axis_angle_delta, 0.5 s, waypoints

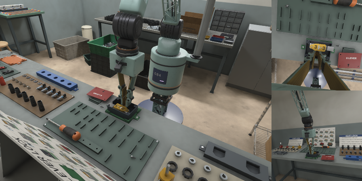R 725 75 906, 0 0 -100, 0 -100 0, 12. Base. Camera 1242 420 1386, -72 -41 -56, -52 85 5

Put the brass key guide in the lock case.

position: 0.0 0.0 -0.3; rotation: 0.55 -0.71 -0.45 0.1; gripper: 2.7
base: 0.0 0.0 0.0
